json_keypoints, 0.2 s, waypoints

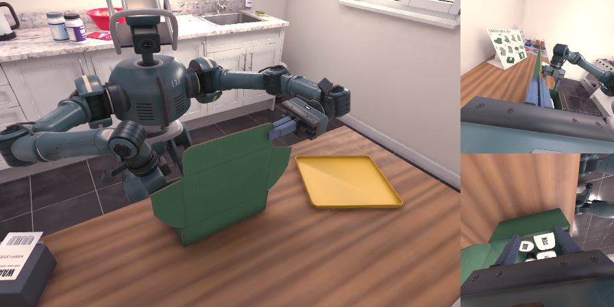R 503 -135 940, 0 27 -96, -100 0 0, 70. L 613 96 1131, -1 -99 -14, -100 0 2, 2. Base. Camera 1010 -261 1473, -67 42 -61, 51 86 3
{"right": {"points": [502.8, -167.7, 1055.3, 548.5, -135.2, 940.0, 458.2, -135.0, 939.6]}, "left": {"points": [613.2, 214.9, 1147.7, 601.6, 96.2, 1130.7, 623.6, 96.1, 1130.4]}, "base": [0.0, 0.0, 0.000]}

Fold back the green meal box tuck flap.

{"right": {"points": [502.1, -167.3, 1049.5, 548.3, -135.6, 934.2, 457.9, -135.6, 933.4]}, "left": {"points": [614.3, 214.7, 1147.5, 600.8, 96.1, 1130.6, 624.7, 95.8, 1130.4]}, "base": [0.3, 0.1, 0.000]}
